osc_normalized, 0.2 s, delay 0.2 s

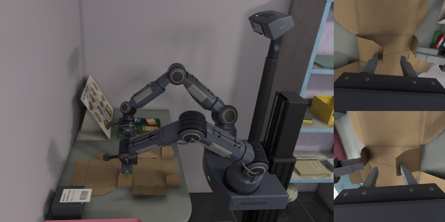R 564 -120 77, 0 57 -82, -1 -82 -57, 56. L 564 5 77, 0 -57 -82, -1 -82 57, 55. Base. Camera 552 1126 908, -12 -90 -43, -99 10 7

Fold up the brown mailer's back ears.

[-0.003, 0.020, -0.105, 0.000, 0.000, 0.000, -0.02, 0.002, -0.018, -0.103, 0.000, 0.000, 0.000, 0.00, 0.000, 0.000, 0.000]
